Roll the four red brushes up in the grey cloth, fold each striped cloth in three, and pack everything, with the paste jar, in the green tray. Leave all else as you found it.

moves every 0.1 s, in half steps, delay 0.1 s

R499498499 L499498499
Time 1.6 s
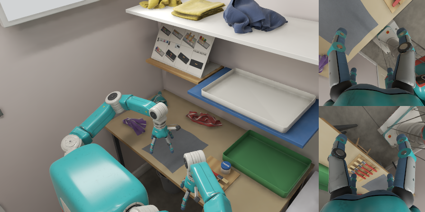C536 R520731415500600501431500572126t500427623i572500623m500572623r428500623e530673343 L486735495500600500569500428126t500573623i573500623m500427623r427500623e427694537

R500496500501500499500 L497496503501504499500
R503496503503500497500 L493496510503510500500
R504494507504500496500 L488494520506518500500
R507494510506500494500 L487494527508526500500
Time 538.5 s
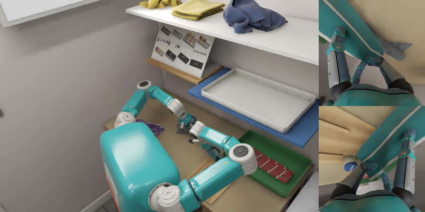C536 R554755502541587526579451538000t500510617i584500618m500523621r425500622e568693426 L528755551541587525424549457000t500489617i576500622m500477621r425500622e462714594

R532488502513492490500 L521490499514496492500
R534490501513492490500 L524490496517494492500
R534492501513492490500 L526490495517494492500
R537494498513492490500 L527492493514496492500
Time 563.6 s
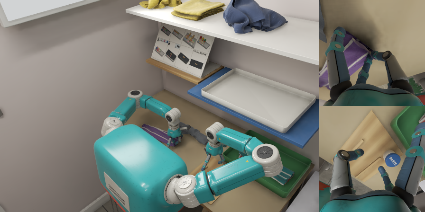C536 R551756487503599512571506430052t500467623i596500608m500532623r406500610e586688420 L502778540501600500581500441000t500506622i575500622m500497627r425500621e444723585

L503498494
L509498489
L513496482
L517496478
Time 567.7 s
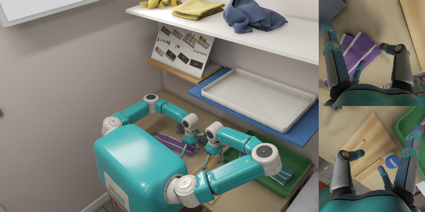C536 R550757489502599511576505435048t500469623i594500611m500531623r407500611e586689424 L523774523500600500578500437051t500532624i594500611m500468623r404500608e468723572

R485504525499470499500i502500498 L480466519500520500500
R485504525499468499500 L476470521500522500500
R484506524499468499500i502500498 L474480522500524500500i502500498
R485504525500470500500i503500497 L474488525500524500500
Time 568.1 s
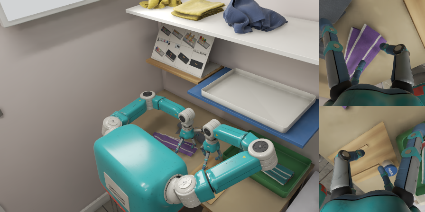C536 R547758494501600509589503454048t500469623i594500610m500531623r407500611e585690431 L519768528501600500567499426051t500532624i593500612m500468623r404500608e463719576

R485504525499470501500 L473494524500524500500
R484504524497468500500 L471496522499526501500i502500498
R484504524499468499500 L471496525499526501500
R485504525500470500500 L471496525500524500500i502500498
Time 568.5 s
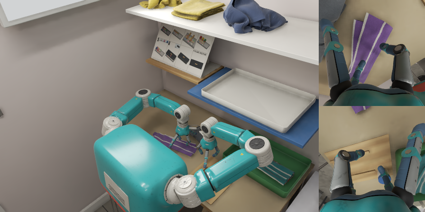C536 R544760500499600508597503477048t500469623i594500610m500531623r407500611e583692437 L513767533500600499552499414051t500532624i592500613m500468623r404500608e455719581

R485504525500470500500 L473496524499524499500i502500498
R485504525500470500500 L473496524497526500500
R485506525497470500500 L473496524499526501500i503500497
R484506524497468500500 L473496524500526500500
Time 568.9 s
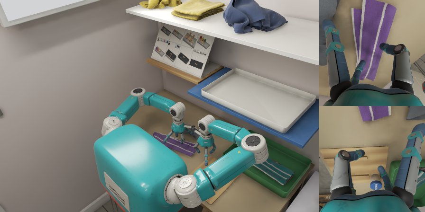C536 R541761506498600507600502500048t500469623i594500610m500531623r407500611e581695444 L507767539500600498534498406051t500532624i590500614m500468623r404500608e448718584

R484504524500468500500 L473496524500526500500
R485504525500470500500 L473496524500524500500
R485504525500470500500 L473496524499524501500
R484504527499470499500e482506531 L473498524499526501500
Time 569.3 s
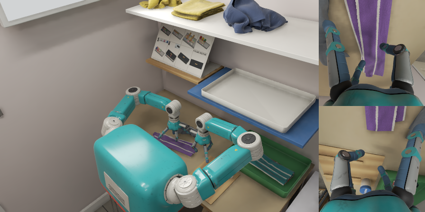C536 R538763511496600505597503523048t500469623i594500610m500531623r407500611e578698450 L501767544500600498515498401051t500532624i590500614m500468623r404500608e440718586

R484504527497470500500e481502529 L473498524500526500500
R484504524499468501500e482508528 L471496525500524500500
R484506524500468500500 L471496525499524501500
R485504525500470500500 L474494525499526501500
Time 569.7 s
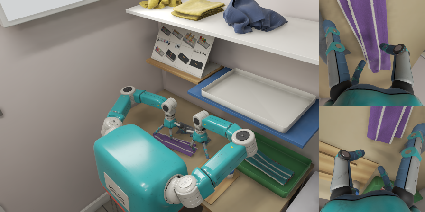C536 R535765517495600502589503546048t500469623i594500610m500531623r407500611e574699456 L495767550499600497496497400051t500532624i590500614m500468623r404500608e432717588

R485504525499470499500 L473496524499526499500
R485504525499470499500 L473496524499526499500
R483504525500468500500 L473496524500524500500
R484504524499468501500 L473496524499524501500
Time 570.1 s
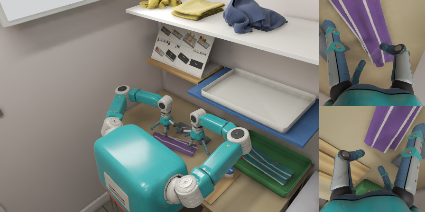C536 R531766523496600500576503565048t500469623i594500610m500531623r407500611e570702462 L489766555498600496477496403051t500532624i590500614m500468623r404500608e424716589

R487504524499470501500 L473496524499526501500
R485504525500470500500 L474498522500526500500
R485504522499472499500 L476498521500522500500
R487502518499476499500 L478496518500518500500
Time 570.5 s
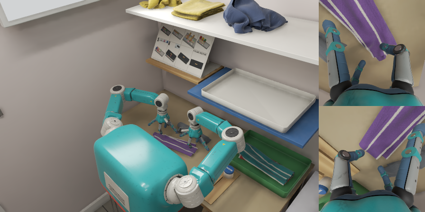C536 R528768528495600498558505581048t500469623i594500610m500531623r407500611e564705467 L484766561497600496459496409051t500532624i590500614m500468623r404500608e416715589

R491502514500482500500 L483496514500514500500
R494500508500488500500 L489496508500510500500
R496500504 L494496503500506500500
hold
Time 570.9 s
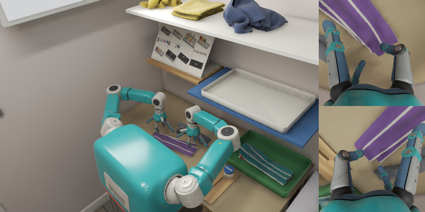C536 R527769531496600496548505587048t500469623i594500610m500531623r407500611e562706470 L481766564497600496450496413051t500532624i590500614m500468623r404500608e413714589

L499498499
hold
hold
R500500503 L499502499499502501500
R500504508 L497510500499506501500
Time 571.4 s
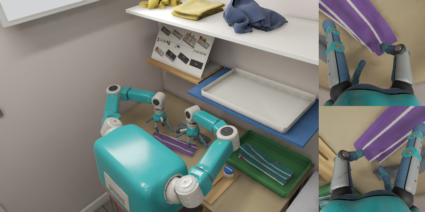C536 R527769532496600496548505587048t500469623i594500610m500531623r407500611e562706470 L481767564497600496449495414051t500532624i590500614m500468623r404500608e413714589

R498510513497500500500 L496516499497510500500
R497514514 L494520497497510500500e494504500
R500516514497500500500 L493522498497510500500
R500516514 L496522499497512500500
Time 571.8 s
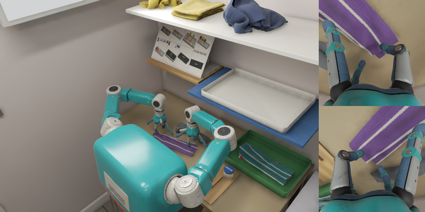C536 R527772535496600494548507587048t500469623i594500610m500531623r407500611e558708472 L480771563496600494443493418051t500532624i590500614m500468623r404500608e412716589

R498518513497500500500 L496522499497510500500
R500518511 L497522500499508501500
R500520508 L497522500500506500500
R498520507500500500500 L499522499500504500500
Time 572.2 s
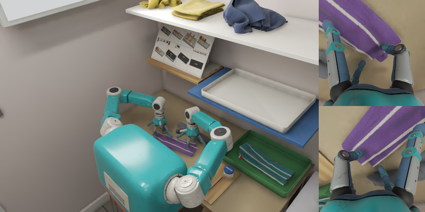C536 R527777537496600493548508587048t500469623i594500610m500531623r407500611e555712475 L479777563495600493438492422051t500532624i590500614m500468623r404500608e412718589

R499518504 L497520497
R500516500 L499516499
R499512499 L499510499
R499506499 L500506500
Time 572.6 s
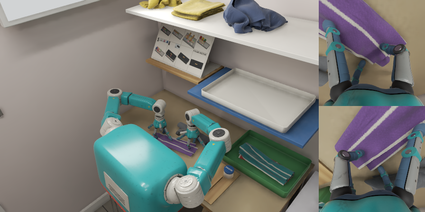C536 R527781538496600493548508587047t500469623i594500610m500530623r407500611e554714475 L479781563495600493437492423051t500532624i590500614m500468623r404500608e412721588

R497506497 L500504500
L499502499
Rm500502501
hold
Rt500504500i502500498m500498501 Lt500495500i506500494m500502501
Rm500497501 L497502497t500494500m500503501
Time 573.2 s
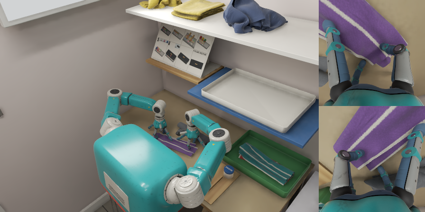C536 R527781538496600494549507587047t500469623i594500610m500530622r407500611e555714475 L479781563495600494437492423050t500532624i590500614m500469622r404500608e412721588

R496504496t500504500 L496502496t500494500
R496504493t500504500m500497501 L493502493t500494500m500504501
R493504490t500504500m500496500 L492502491t500494499
R493504490t500504500m500496500 L492502491t500494500m500506500
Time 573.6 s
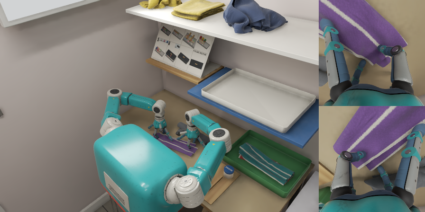C536 R527781538496600494549507587042t500475623i594500611m500530623r407500611e555714475 L479781563496600494437493423043t500524624i592500612m500468624r404500608e412720588

R493504490t500504500m500499500 L490504490t500494500
R493504490t500504500m500499500 L490504490t500495500m500507499
R493504490t500504500m500499500 L490504490t500494500m500507499
R495504491t500504500m500499500 L492504491t500495500
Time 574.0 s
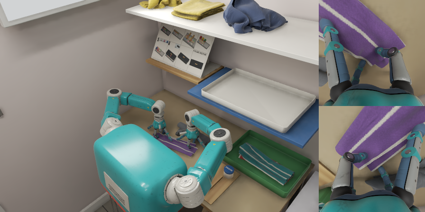C536 R526780537496600494549507587040t500480623i594500611m500533623r407500611e556714475 L478781562496600494437493423035t500517623i592500612m500469624r404500608e411720588

R495504491t500504500m500499500 L492504491t500495500
R495504491t500504500m500499500 L492504491t500494500
Rt500504500m500499500 Lt500494500
R496504493t500504500m500499500 L492504494t500494500m500502500
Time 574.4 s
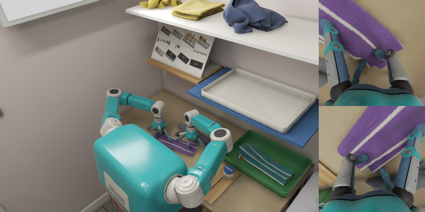C536 R526780536496600494549507587038t500485623i594500611m500536623r407500611e556714474 L478781561496600494437493423028t500511624i592500612m500470624r404500608e411720588

Rt500504500m500500501 Lt500494500
Rt500504500m500500501 Lt500494499
Rt500504500 Lt500494499m500502499
Rt500504500 Lm500503499
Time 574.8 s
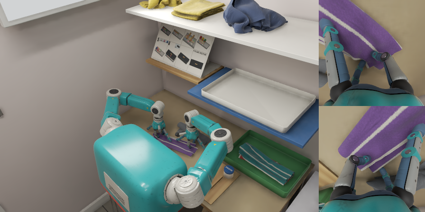C536 R526780536496600494548507587035t500489623i594500611m500538623r407500611e556713474 L477781561496600494437493423022t500503623i592500612m500468624r404500608e411720588

Rt500505500 L494502497t500494496i503500497m500513496r502500502
R497502497t500505500 L494500497t500490492i501500500m500522493r504500503
R497500497t500505500 L497496497t500487489i498500502m500526489r505500504
R496496496t500505500 L499490499t500489493i496500503m500519492r505500504
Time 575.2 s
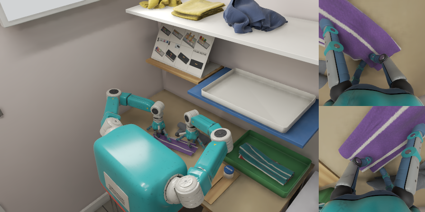C536 R526780536496600494549507587029t500495623i594500611m500538623r407500611e556713474 L477781561495600493437492423002t500495618i592500612m500480620r406500610e411721588

R497490494t500505500 L499484499i495500504r505500504
R497482494t500503498m500493499 L497480497i495500504r505500504
R497474494t500509494i500500499m500483496r499500499 L496476496t500490494i496500503m500517492r506500504
R494472494t500514490i497500502m500474491r502500501 L494474494t500490493r506500504
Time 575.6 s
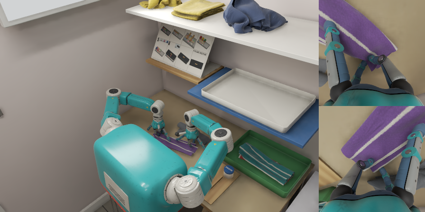C536 R525778535496600493548508587020t500501622i594500611m500534623r407500611e557712474 L477778560495600493437492423001t500494619i587500616m500480620r412500615e410719588

R494474494t500499502i503500497m500499500r497500497 L494474494m500518491r506500503
R497476494i505500496m500501503 L496476496t500490493m500519491r506500503
R499478496t500495503i506500495m500500502 L496480496r506500503
R499486496t500506495i502500499m500487495r497500498 L497486497
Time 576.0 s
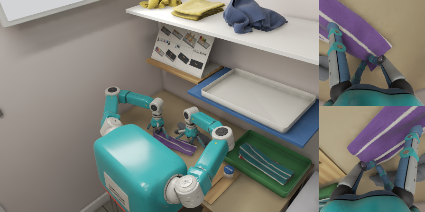C536 R525773534496600493548508587009t500503622i593500611m500525622r409500613e557709473 L476773559495600493437492423000t500494619i585500617m500480621r419500619e410716588

R497494497t500499501i502500498m500499501r495500496 Lt500489492r504500502
Rm500499502 Lr504500502
Rt500493504m500501503
Rt500494501m500497501
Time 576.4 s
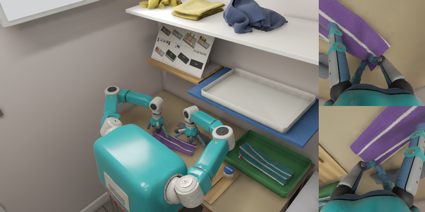C536 R525772534496600493548508587005t500502622i595500609m500521623r405500609e558709473 L476772559495600493437492423000t500494619i585500617m500480621r424500621e410716588

Rm500495500
Rt500498500m500495500
Rm500495500
Rm500495500
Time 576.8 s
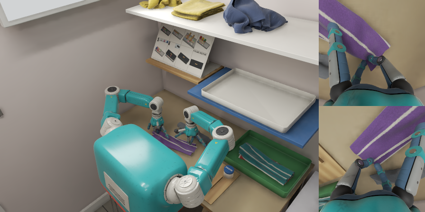C536 R525772534496600493548508587005t500497623i596500609m500516623r404500609e558709473 L476772559495600493437492423000t500494620i585500617m500480621r425500622e410716588

Rt500493501m500498500
R501500504t500482501m500508500
R503502509t500476500m500517500
R503504509t500482499m500517500
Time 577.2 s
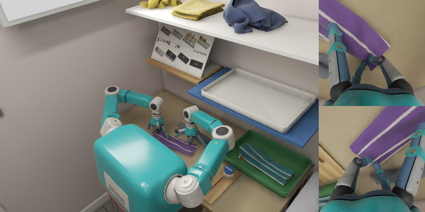C536 R525772535496600493548508587017t500486624i596500609m500517623r404500609e557709474 L476772559495600493437492423000t500494620i585500617m500480621r425500622e410716588

R503504509t500487499
R504504507
R503506506t500496500
R501508504
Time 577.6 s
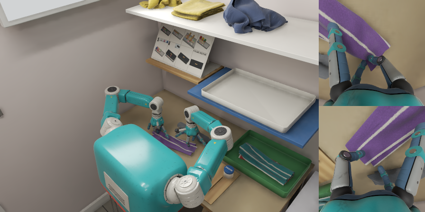C536 R526774537496600493548508587048t500469623i596500609m500531623r404500609e556710474 L476772559495600493437492423000t500494620i585500617m500480621r425500622e410716588

R501508504
R501508504
R501510504
R500510503
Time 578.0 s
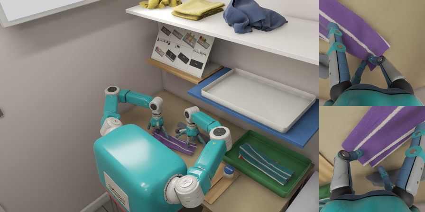C536 R526776538496600493548508587049t500469623i596500609m500531623r404500609e555712475 L476772559495600493437492423000t500494620i585500617m500480621r425500622e410716588

R499510501
R500510500
R500510500
R500508500
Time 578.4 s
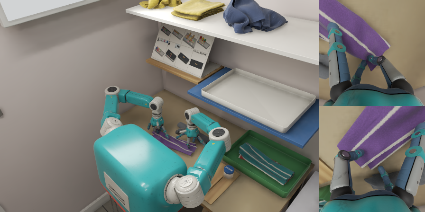C536 R527779538496600493548508587050t500469623i596500609m500531623r404500609e554714476 L476772559495600493437492423000t500494620i585500617m500480621r425500622e410716588

R500508500
R500504500
hold
R499502499
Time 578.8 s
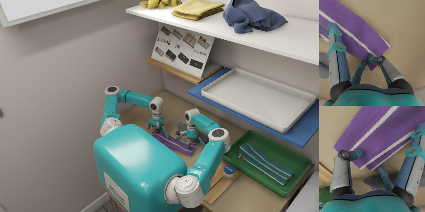C536 R527781539496600493548508587048t500469623i596500609m500530623r404500609e554714476 L476772559495600493437492423000t500494620i585500617m500480621r425500622e410716588

Rm500502501
Rt500504500m500497501
R497502497t500505500m500496501
R496502496t500505500
R495502491t500505500m500495500
R493502490500500500500t500505500
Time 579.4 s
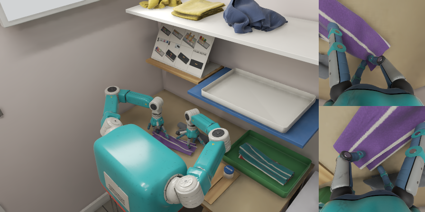C536 R527780539496600494549507587043t500474623i596500609m500530623r404500609e554714475 L476772559495600493437492423000t500494620i585500617m500480621r425500622e410716588

R493502490t500505500m500494500
R495502491500498500500t500505500m500494500
R495502491t500505500m500494500
R493502490t500505500m500493499
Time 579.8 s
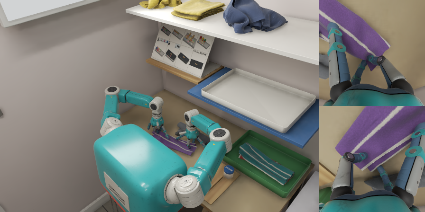C536 R526780538497600495548506587034t500480623i596500609m500528624r404500609e555714475 L476772559495600493437492423000t500494620i585500617m500480621r425500622e410716588

R496502490t500505500m500493499
R495502491t500505500m500493499
R496500493t500505500
R497500494t500505500m500495500
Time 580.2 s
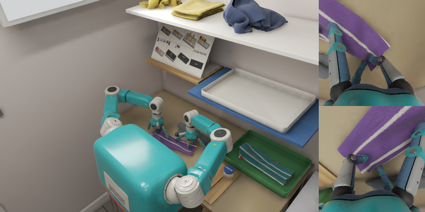C536 R525781536497600495548506588022t500486623i596500609m500522623r404500609e556714474 L476772559495600493437492423000t500494620i585500617m500480621r425500622e410716588

Rt500505500m500495500
R497498497t500505500m500495500
Rt500506500m500495500
Rt500506500m500494500
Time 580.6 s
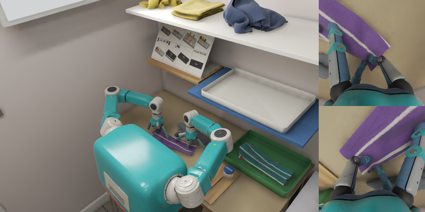C536 R525781536496600494548507588013t500491624i596500609m500517623r404500609e556714474 L476772559495600493437492423000t500494620i585500617m500480621r425500622e410716588

Rt500506499m500494499
Rt500507499m500493499
R501500499t500502499m500493499
Rm500493499
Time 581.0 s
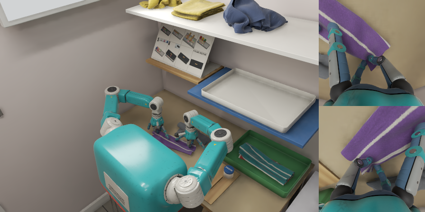C536 R525780536496600494548507588006t500495625i596500609m500514624r404500609e556713474 L476772559495600493437492423000t500494620i585500617m500480621r425500622e410716588

R501500499t500507496m500492496
Rt500514492i496500503m500483490r502500502
Rt500519488i495500504m500476484r505500504
R500496500t500519488i495500504m500475483r507500506
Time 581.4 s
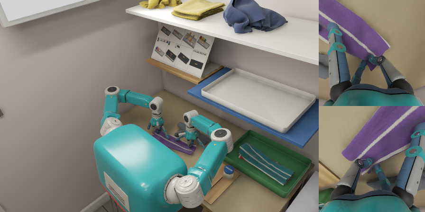C536 R525781536496600494548507588001t500497623i593500611m500511624r406500611e556714474 L476772559495600493437492423000t500494620i585500617m500480621r425500622e410716588

Ri495500504
Ri495500504r505500504
R499498499i494500504r505500503
R499496499i494500504r504500503
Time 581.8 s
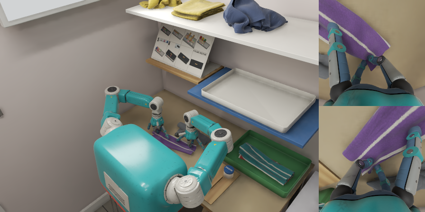C536 R525780536496600494548507588001t500498623i588500615m500512624r413500616e556713474 L476772559495600493437492423000t500494620i585500617m500480621r425500622e410716588

R499490499501500499500i494500504 L499494499501500499500
R499480499503502497500i494500503r504500502 L499490499503498497500
R499470499504502496500i494500503r501500501 L500488497504498496500
R497464497506500494500i495500503r501500500 L500486497506498494500
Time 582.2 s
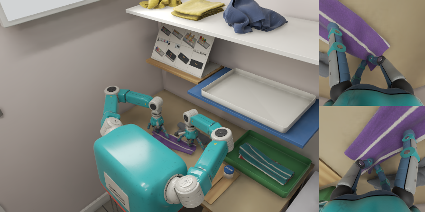C536 R525777536498600496549504587001t500498623i580500619m500512624r417500618e557711474 L476771559497600495438494422000t500493619i585500617m500480621r425500622e409715588

R497462494507500493500i495500502r502500501 L501482496507498493500
R497460494509502495500i496500502r502500501 L501480496507498493500m500520490
R497462494507502496500r504500502 L503480497507498493500
R497466494509502495500 L504480499507498493500
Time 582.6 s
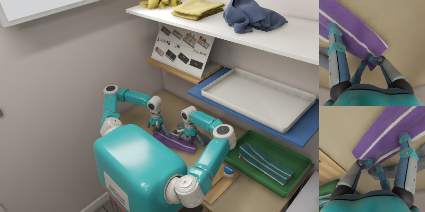C536 R525769535502600502549497587000t500498623i576500622m500512624r418500619e559705472 L477768559502600500439501421000t500493619i585500617m500480621r425500622e409713588

R499470493509506492500 L507480499507500493500
R503472492509510492500r503500501 L510478502510504493500
R507474490509510492500r503500501 L515478505511508492500
R512474489511510492500r503500501 L521480505510508490500
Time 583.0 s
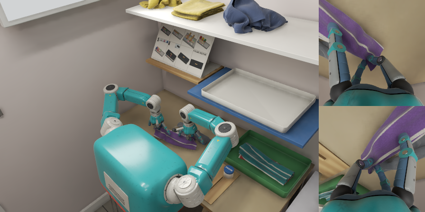C536 R526763534509599509554488583000t500498623i575500622m500512624r423500621e561700469 L479763560508599507437510423000t500493619i585500617m500480621r425500622e410712588

R513476488511510492500r502500501 L524480505509508492500
R514478486510510490500 L527482505509508492500
R514480486510510490500e507472485 L528482506510508490500
R514480489510510490500 L527484508510506490500e513494502
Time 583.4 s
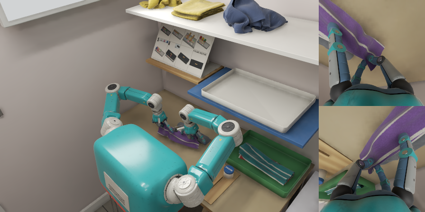C536 R529759531516597516559477577000t500498623i575500622m500512624r424500622e563694466 L485760561515598514434520428000t500493619i585500617m500480622r425500622e413711589

R512484489510510493500 L525484506511508492500e517492500
R512484489510510493500 L524486505511508492500
R510486490511512492500 L521488505511508492500
R509488489511512492500 L518488505511510492500
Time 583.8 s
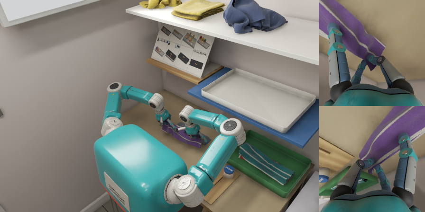C536 R532756529523595522564468570000t500498623i575500622m500512624r425500622e565690463 L491757563522595521431530434000t500493619i585500617m500480622r425500622e416710589

R507488490511510495500 L521488505513510490500
R509488492511510495500 L521490505513508490500
R509492492509508495500 L517492503510508493500
R504494493507506496500 L514494503509506495500
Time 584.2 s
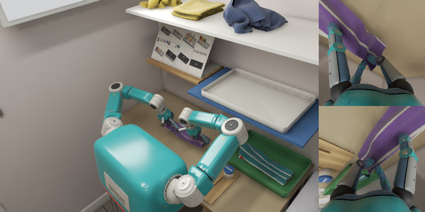C536 R534754528529592528567460563000t500499623i575500622m500512624r425500622e566688461 L496755564529592527429540442000t500493619i585500617m500480622r425500622e419710589

R503494494507506496500 L511494503509504495500
R504494496 L507496502504504496500
R501496499501502499500
L500498500501500499500
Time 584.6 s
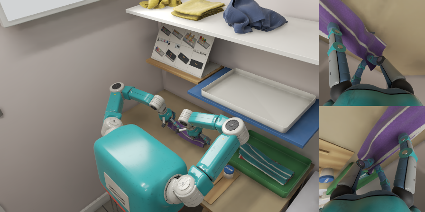C536 R535754527531590530568456559000t500499623i575500622m500512624r425500622e566687460 L498755565532590530428544445000t500493619i585500617m500480622r425500622e419711589

R499498499
hold
hold
hold
